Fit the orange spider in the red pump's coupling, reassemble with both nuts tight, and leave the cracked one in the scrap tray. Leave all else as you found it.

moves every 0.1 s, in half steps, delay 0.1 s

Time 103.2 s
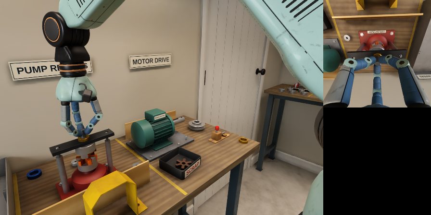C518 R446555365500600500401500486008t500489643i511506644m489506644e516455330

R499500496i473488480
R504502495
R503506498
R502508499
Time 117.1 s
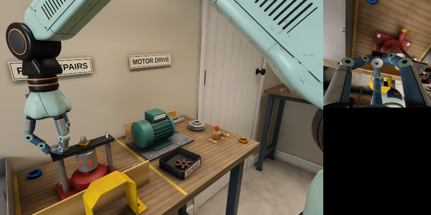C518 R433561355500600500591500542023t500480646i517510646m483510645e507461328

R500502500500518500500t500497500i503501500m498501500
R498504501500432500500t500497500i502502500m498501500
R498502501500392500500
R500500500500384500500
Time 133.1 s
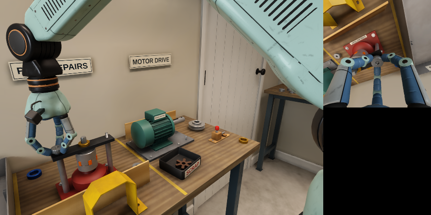C518 R433561355500600500404500526023t500481646i518509646m483510645e507461328

R498498501499618498500
R498498501500618500500
R501498502500618500500
R501498502498616501500
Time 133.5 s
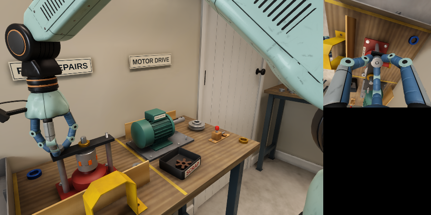C518 R433561355500600500470500595023t500481646i517510645m482509645e506462328

R501498502498616501500
R501498502500614500500
R500498500499616498500
R500498500499616498500
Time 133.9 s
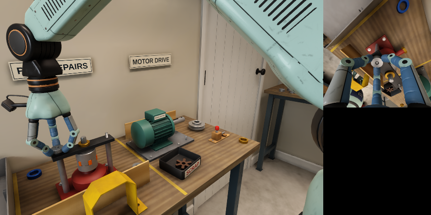C518 R433561355500600500554500584023t500481646i517510645m482509645e507461328

R501498502500616500500t500513494i484492491m514490492
R500498500500616500500t500504498i495497498m505497498
R500498500500600500500t500499500i501500500m500501500
R500498500500516500500t500497500i503501500m498501500
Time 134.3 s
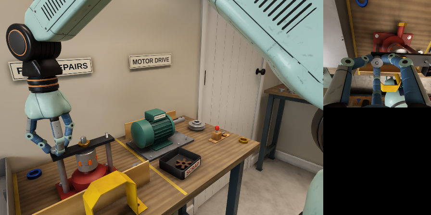C518 R433561355500600500598500521024t500480646i517510645m482510645e507462328

R500500500500430500500t500497500i502502500
R500500500500390500500
R500500500500382500500
R500500500501382502500
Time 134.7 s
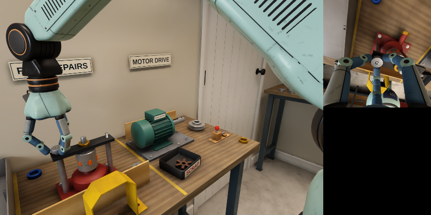C518 R433561355500600500581500558030t500477646i519512646m480511646e507462328

R500500500501382502500
R500500500501382502500i501500500
R500502500502382499500t500499500i502501500m499501500
R500500500502384499500t500498500
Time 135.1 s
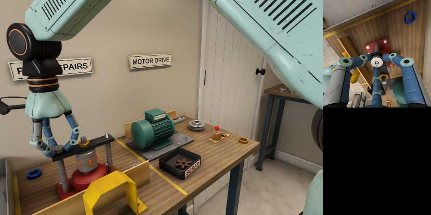C518 R433561355500600500516500599030t500477646i520512646m480511646e507461328

R500500500501382502500m499502501
R500500500501382502500t500499501i501500501m499501501
R501500502500382500500t500499501i501500501m499501501
R500500500500382500500
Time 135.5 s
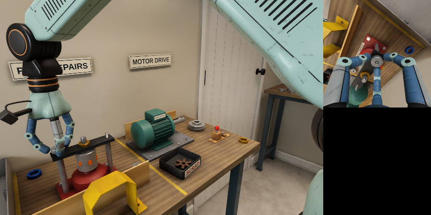C518 R433561355500600500425500567035t500475646i522513646m478513646e507461328

R500500500501382502500
R500500500503382500500
R500500500502382499500
R500500500500384500500
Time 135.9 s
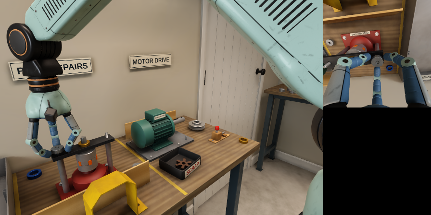C518 R433561355500600500401500484036t500474647i522513647m478513647e507461328

R500500500501382502500
R500500500501384502500
R500500500503382500500t500506500i495497500m504498500
R500500500503382500500
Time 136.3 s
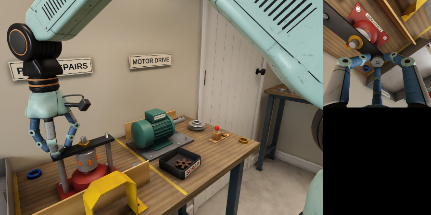C518 R433561355500600500451500413035t500474647i522513647m478513647e507461328

R499500498500392500500m505497500
R500500500500432500500t500502498i496498498m503498498
Rt500509496i489493494m511494495
Rt500514493i482488489m518490490
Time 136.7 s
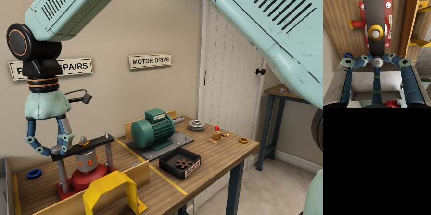C518 R433561355500600500512500401027t500479646i518512647m481510646e507462328

R500498500500500500500t500511495i486490492m515492492
R500498500
R500498500500508500500
R500498500500546500500m514493493
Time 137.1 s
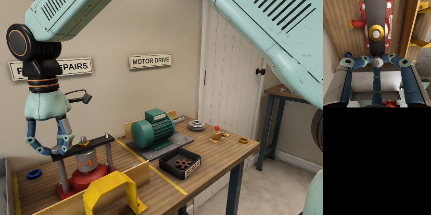C518 R433561355500600500512500401024t500480646i517511646m483510646e507462328

R500498500500588500500
R500498500499604498500
R500498500499608498500t500512494i482491490m515490491
R500498500500610500500t500514493i480490489m517489490
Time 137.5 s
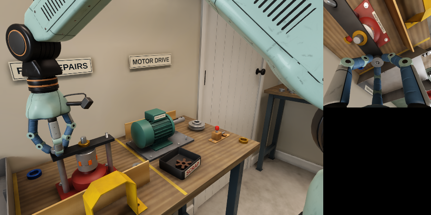C518 R433561355500600500450500413024t500480646i518509646m484510646e506462328

R500498500498610501500t500516492i478489487m519488488
R500498500498608501500
R500498500499608498500
R500498500499612498500m518488489
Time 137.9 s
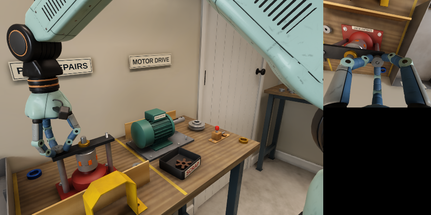C518 R433562355500600500402500479023t500481646i518509646m484510645e507462328

R500498500498610501500
R500498500498610501500
R500498500499608498500
R498498501499610498500
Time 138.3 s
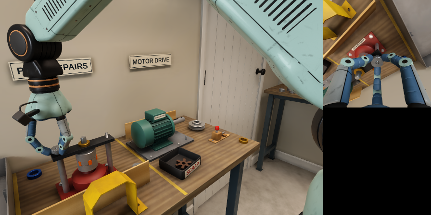C518 R433562355500600500418500558023t500480646i518509646m484510645e507462328

R498498501500606500500
R500498500500584500500
R498498501500566500500
R498498501500554500500i478492488m517486489
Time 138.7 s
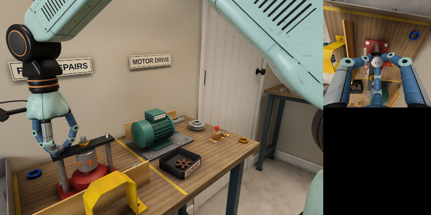C518 R433562355500600500471500596023t500480646i518508646m484511645e506462328

R498498501500550500500
R498498501500538500500i477494488m516484489
R498498501501526502500
R500500500500492500500i476495488m515482489
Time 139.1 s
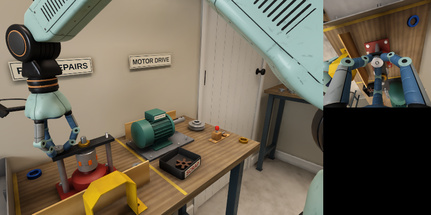C518 R433562355500600500508500600023t500480646i519507645m485512645e506462328

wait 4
Rt500510496i486496494m511490494
Rt500502499i497499499m502498499
R501500502t500498500i501501500m499501500
Rt500496500i503502500m497501500
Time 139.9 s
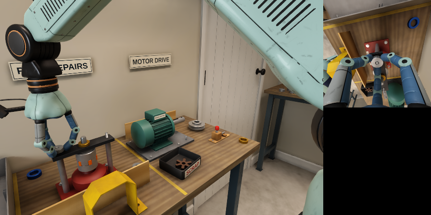C518 R433562355501600500502500600024t500480646i518508646m484512646e506462328

Rm497501500
hold
Ri501501500
Rt500499500i501502500m498500500
